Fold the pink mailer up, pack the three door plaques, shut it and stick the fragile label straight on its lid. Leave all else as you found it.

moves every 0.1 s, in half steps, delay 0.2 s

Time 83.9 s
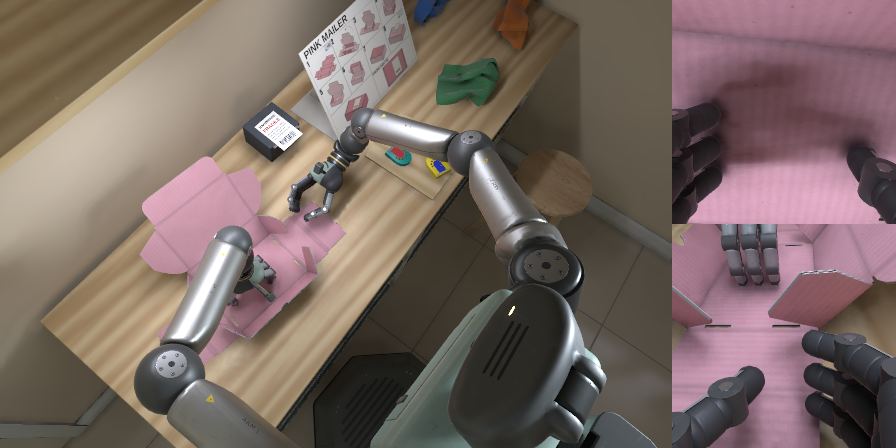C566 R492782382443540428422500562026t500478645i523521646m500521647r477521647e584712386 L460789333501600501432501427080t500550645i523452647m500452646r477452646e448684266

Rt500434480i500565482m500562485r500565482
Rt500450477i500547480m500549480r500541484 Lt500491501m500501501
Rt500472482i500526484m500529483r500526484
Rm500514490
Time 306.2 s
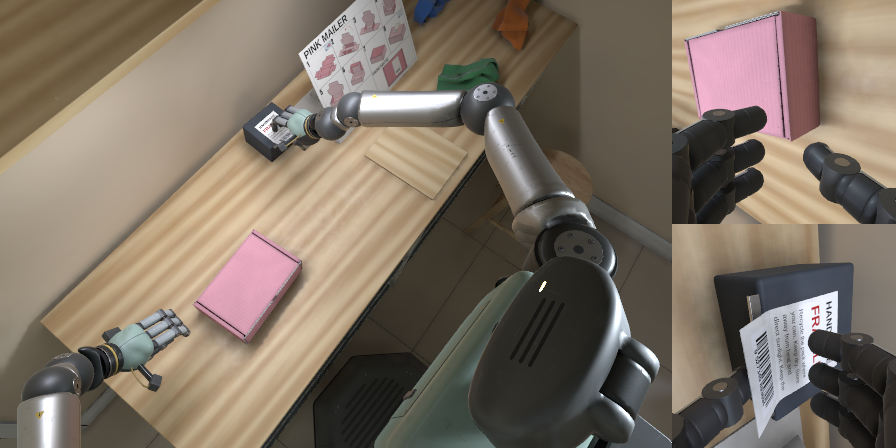C566 R481768435451577542442436550031t500475645i523524646m500523647r477524646e583679389 L426750296545577546446564446024t500522645i523480646m500480646r477480646e433658203

R505502495t500505500i500496500m500495500r500496500
R505502495t500505500i500496500m500495500r500496500
R505502497t500505500i500496500m500495500r500496500
R505500497t500505500i500496500m500495500r500496500
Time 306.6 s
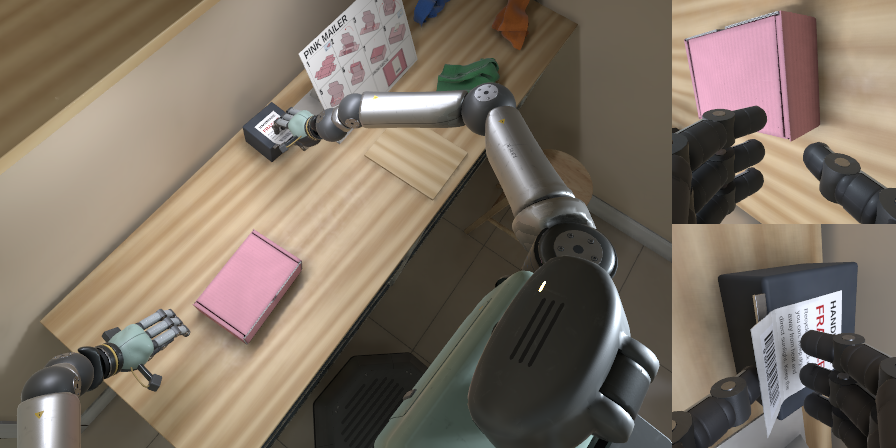C566 R481769434451577542442436550019t500480645i523519646m500517647r477519646e584679389 L426750296545577546446564446024t500522645i523480646m500480646r477480646e433658203

R505500495t500505500i500496500m500495500r500496500
R503500496t500505500i500496500m500495500r500496500
Rt500505500i500496500m500495500r500496500
Rt500505500i500496501m500494500r500496501
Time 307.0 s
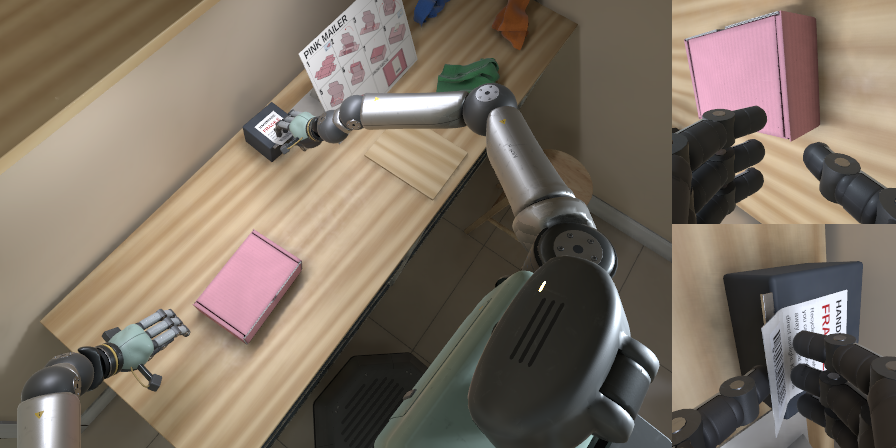C566 R482769433451577542442436550008t500486645i523514646m500511647r477514646e584679389 L426750296545577546446564446024t500522645i523480646m500480646r477480646e433658203

Rt500505500i500496501r500496501
Rt500502500i500495500m500499500r500495500
Rm500498499
Rt500505498i500498499m500495498r500498499
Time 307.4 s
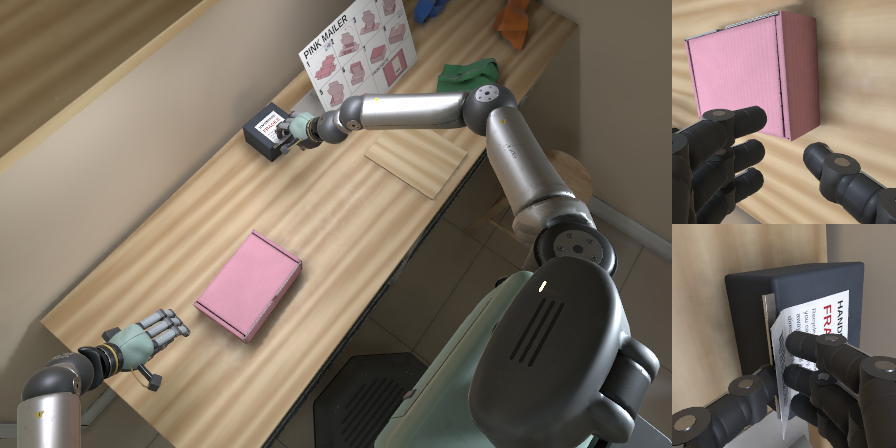C566 R482770433451577542442436550000t500491645i523510647m500507647r477510647e584679389 L426750296545577546446564446024t500522645i523480646m500480646r477480646e433658203

Rt500509496i500497498m500493497r500497498
Rt500511495i500496498m500492497r500496498
R502498498i500496498r500496498
Rt500510495i500496498m500491496r500496498
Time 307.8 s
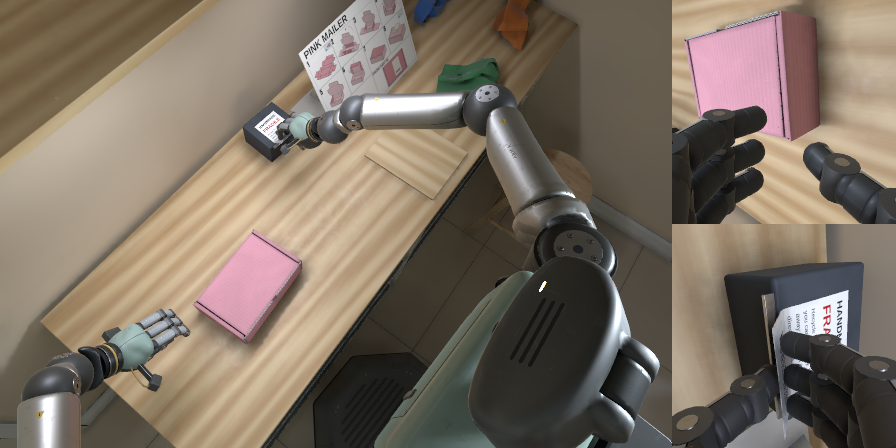C566 R482769433451577542442436550000t500492645i523507646m500507647r477507646e584679389 L426750296545577546446564446024t500522645i523480646m500480646r477480646e433658203

R500492500
R498484502
R495476505i500497499
R493470507
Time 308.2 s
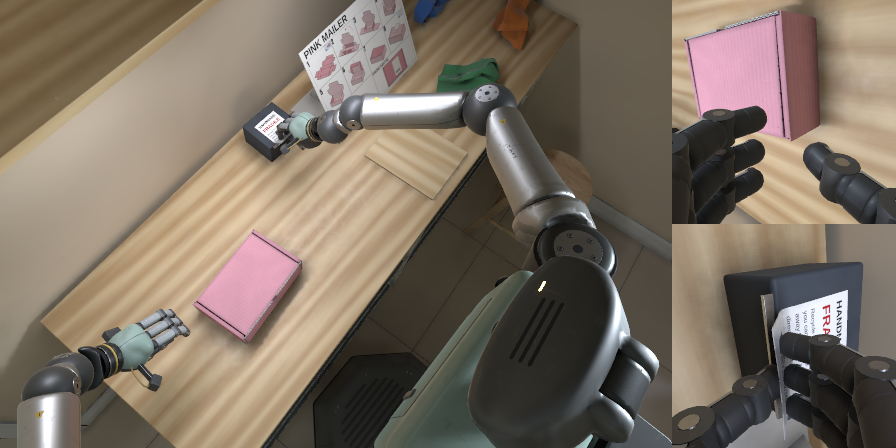C566 R482769434451577542442436550000t500493645i523506645m500506647r477506646e584679389 L426750296545577546446564446024t500522645i523480646m500480646r477480646e433658203

R488462510e482480501
R486452512
R488450512
R490448510
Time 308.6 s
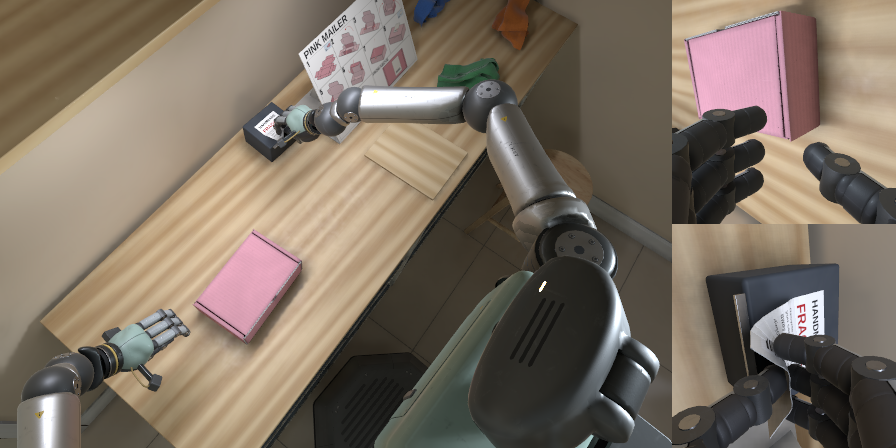C566 R480763435451576542442436550000t500494644i523503644m500507647r477503644e583676389 L426750296545577546446564446024t500522645i523480646m500480646r477480646e433658203

R493448507
R498446502 L502498498
R500446500t500508497m500489496
R502450498e500474502
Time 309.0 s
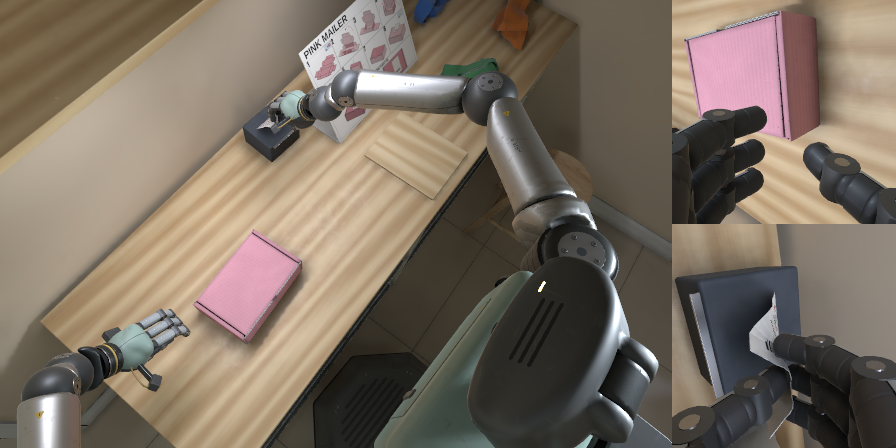C566 R477752438451576542442436550000t500494644i523503644m500507647r477503644e582671390 L426750296545577546446564446024t500522645i523480646m500480646r477480646e433658203

R502468498
hold
hold
hold
